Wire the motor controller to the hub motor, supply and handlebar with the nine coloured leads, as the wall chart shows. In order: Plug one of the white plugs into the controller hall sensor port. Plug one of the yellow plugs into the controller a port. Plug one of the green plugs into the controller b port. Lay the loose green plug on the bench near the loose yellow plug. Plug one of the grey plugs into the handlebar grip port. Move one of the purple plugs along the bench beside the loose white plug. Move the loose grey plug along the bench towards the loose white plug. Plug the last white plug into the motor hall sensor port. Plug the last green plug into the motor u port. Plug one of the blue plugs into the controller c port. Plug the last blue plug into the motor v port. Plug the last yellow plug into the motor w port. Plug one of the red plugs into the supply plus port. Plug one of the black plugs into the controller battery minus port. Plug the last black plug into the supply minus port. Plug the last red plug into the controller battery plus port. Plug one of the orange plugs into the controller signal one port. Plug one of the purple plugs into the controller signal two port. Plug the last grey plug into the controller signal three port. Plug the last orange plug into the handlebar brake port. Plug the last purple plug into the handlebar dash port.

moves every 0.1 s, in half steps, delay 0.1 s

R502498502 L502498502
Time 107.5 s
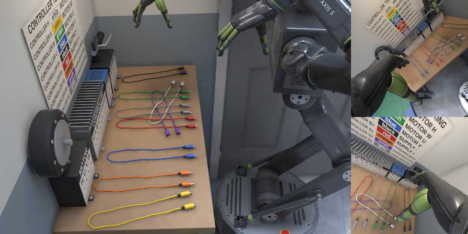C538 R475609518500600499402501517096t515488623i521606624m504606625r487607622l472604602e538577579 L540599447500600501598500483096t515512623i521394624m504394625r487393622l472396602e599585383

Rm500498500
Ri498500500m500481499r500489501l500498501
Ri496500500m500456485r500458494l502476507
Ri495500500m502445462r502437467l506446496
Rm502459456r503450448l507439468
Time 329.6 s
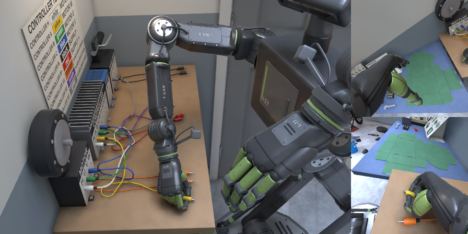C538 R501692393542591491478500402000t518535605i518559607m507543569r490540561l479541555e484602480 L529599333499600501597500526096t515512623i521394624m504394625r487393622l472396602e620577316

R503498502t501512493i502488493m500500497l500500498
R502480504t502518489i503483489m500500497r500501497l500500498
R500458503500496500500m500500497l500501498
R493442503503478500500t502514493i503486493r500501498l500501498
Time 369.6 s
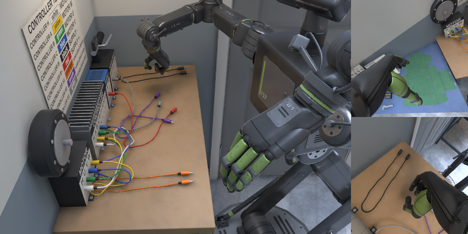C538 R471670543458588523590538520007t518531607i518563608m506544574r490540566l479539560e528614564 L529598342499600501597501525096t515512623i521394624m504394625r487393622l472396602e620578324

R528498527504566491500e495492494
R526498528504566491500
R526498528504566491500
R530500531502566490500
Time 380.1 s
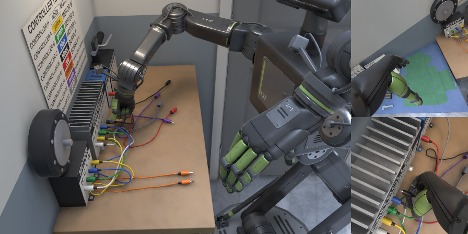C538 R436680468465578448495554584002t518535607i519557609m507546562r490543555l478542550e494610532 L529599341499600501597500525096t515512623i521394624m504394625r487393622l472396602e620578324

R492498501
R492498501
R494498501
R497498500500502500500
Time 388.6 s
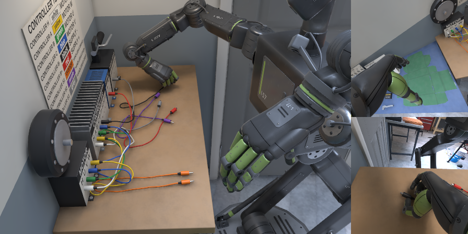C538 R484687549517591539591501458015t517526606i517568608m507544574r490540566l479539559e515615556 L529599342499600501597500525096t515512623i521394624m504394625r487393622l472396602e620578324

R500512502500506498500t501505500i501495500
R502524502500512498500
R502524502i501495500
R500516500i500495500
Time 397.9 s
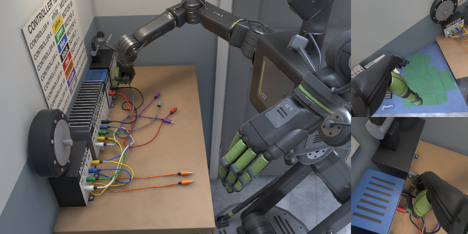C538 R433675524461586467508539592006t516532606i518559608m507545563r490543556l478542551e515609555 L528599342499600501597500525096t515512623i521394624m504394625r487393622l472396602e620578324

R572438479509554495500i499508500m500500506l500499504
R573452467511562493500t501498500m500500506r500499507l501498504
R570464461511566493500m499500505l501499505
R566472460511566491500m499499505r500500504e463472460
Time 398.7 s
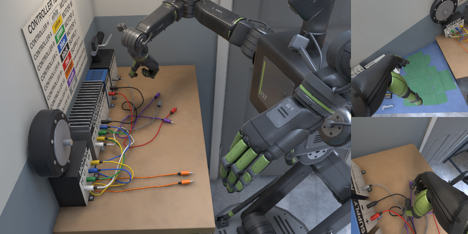C538 R462659512464592516582523553016t517525606i517569608m506544574r490541566l478539559e505599544 L529599341499600501597500525096t515512623i521394624m504394625r487393622l472396602e620578324

R558506465502566486500
R558514467500566486500
R558522467498566486500
R558530467496566486500
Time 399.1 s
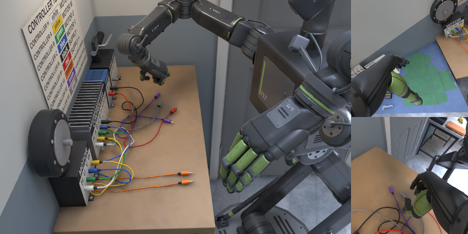C538 R475662505484594531599514509016t517525606i517569608m506544574r490541566l478539559e502601541 L529599341499600501597500525096t515512623i521394624m504394625r487393622l472396602e620578324

R555544469495568489500
R547560474495566489500
R536576480493562489500
R525584487491554491500
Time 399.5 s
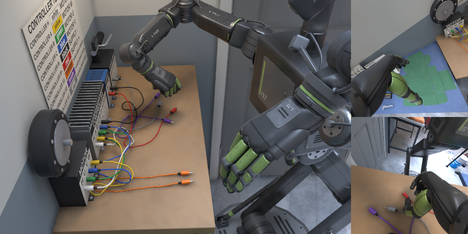C538 R487672499507595530592505462016t517525606i517569608m506544574r490541566l478539559e504608546 L529599341499600501597500525096t515512623i521394624m504394625r487393622l472396602e620578324

R513574492493538495500
R506558497496522497500
R502532500
hold
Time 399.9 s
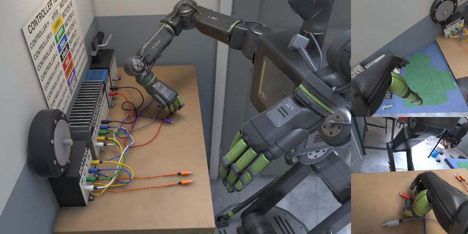C538 R489687498518595524580500441016t517525606i517569608m506544574r490541566l478539559e505614547 L529599342499600501597500525096t515512623i521394624m504394625r487393622l472396602e620578324

hold
R502498500
R502500500t500505500i500495500
R502512500500498500500
R504522500i501495500
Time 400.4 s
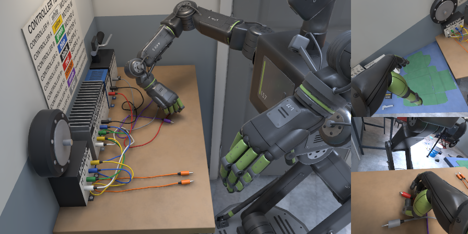C538 R489688497518596523580500441012t517528606i517567608m506544574r490541566l478539559e505614547 L529599341499600501597500525096t515512623i521394624m504394625r487393622l472396602e620578324

R504522500500498500500i501495500
R502516500i501495500
R500508500t500502500i500495500
Rt500503500i500495500
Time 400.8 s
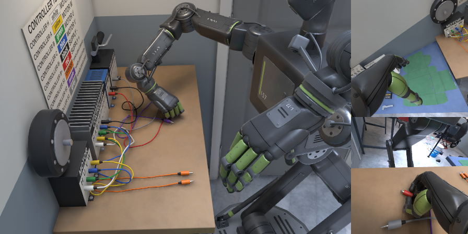C538 R490692497517596524581500442007t517531606i518561608m506544574r490541566l478539559e504616546 L529599341499600501597500525096t515512623i521394624m504394625r487393622l472396602e620578324

Rt500504500i500495500
R502498502t500501500i500499499
Rt501503498i501495497m500500499r500500499
Rt502508495i502491494m500500497r500500497l501501498
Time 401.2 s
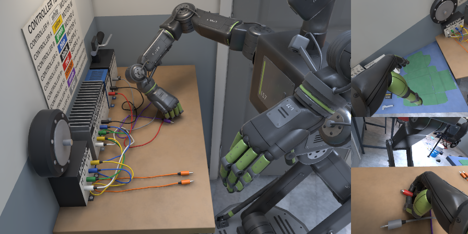C538 R490692498517596524581500442004t517532607i518558609m506544574r490541566l478539559e504616546 L529599341499600501597500525096t515512623i521394624m504394625r487393622l472396602e620578324

Rt502512494i503488493
Rt501510495m500500497r500500497l501501497
Rt501511495i501488494m500500497r500500497
Rt502512495m501500497r500500497l500500498
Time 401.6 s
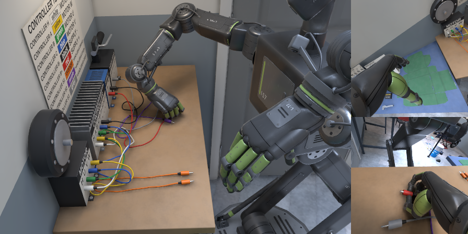C538 R490693498517596524581500442001t517534606i525556607m506544570r490541563l479540556e504616546 L529599341499600501597500525096t515512623i521394624m504394625r487393622l472396602e620578324

Rt503512494m501500497r500500497l500500498
hold
Ri494490493m500500497r500501497l500501498
hold
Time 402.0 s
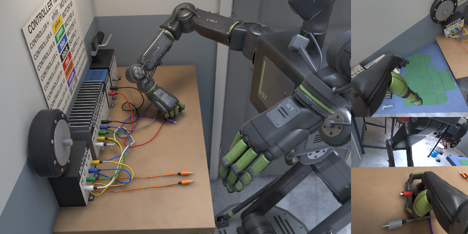C538 R490693498517596524581500442000t516535606i527555607m507544567r490541560l479540554e504616546 L529599341499600501597500525096t515512623i521394624m504394625r487393622l472396602e620578324

R504486498t505518489i496484489m500501497l500501498
R505464495t506520487i499482487r499501498l500501498
R524454483500488504500t506521486i501480486
R552456464503474510500i503480487e497472494
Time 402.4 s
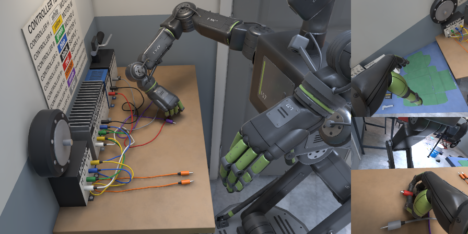C538 R491688497517596524582500442001t518535606i519556608m507545563r490542557l478542551e505613547 L529599342499600501597500525096t515512623i521394624m504394625r487393622l472396602e620578324

R563464436502458514500t504521487r500501499
R554472415500446516500
R531476406500440516500
R507476407498438518500
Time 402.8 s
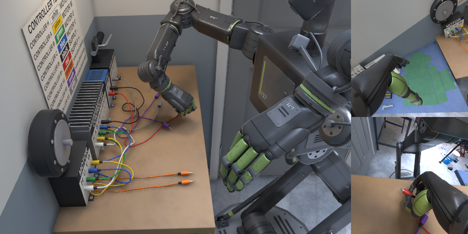C538 R502681482497596527596510473001t520535606i519556608m507545563r490543556l478542551e497607535 L529598342499600501597500525096t515512623i521394624m504394625r487393622l472396602e620578324

R484474417494440517500
R469470429492440517500
R451470447490438515500e482470438
R438472467488438514500
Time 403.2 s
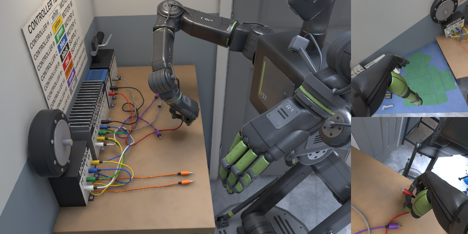C538 R496675464474595517596523518001t520535606i519556608m507545563r490543556l478542551e489602517 L529599341499600501597500525096t515512623i521394624m504394625r487393622l472396602e620578324

R426476487486438514500
R422480503486438514500
R417484516485438512500
R416488524483438508500
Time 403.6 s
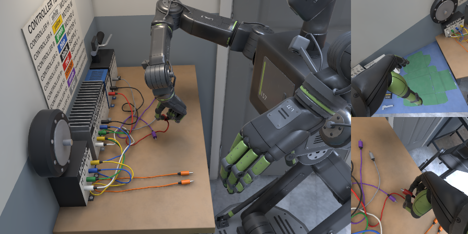C538 R479670460463592492575535555001t520535606i519556608m507545563r490543556l478542551e490600519 L529599341499600501597500525096t515512623i521394624m504394625r487393622l472396602e620578324

R414494535483438506500
R411502547483438506500e526512561
R416518554482442504500e528518561
R422534558484448502500t501521487
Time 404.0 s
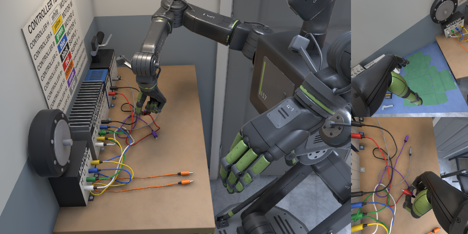C538 R460670467469588464542547578001t520535606i519556608m507545563r490543556l478542551e495603532 L529599341499600501597500525096t515512623i521394624m504394625r487393622l472396602e620578324

R443546543488464501500
R467548524494480503500
R485536508498490502500
R496516502
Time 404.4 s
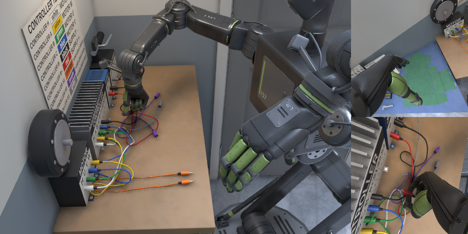C538 R450680475479585451523553582001t519535606i518556608m507545563r490543556l478542551e497609536 L529599342499600501597500525096t515512623i521394624m504394625r487393622l472396602e620578324

hold
hold
hold
R500498502
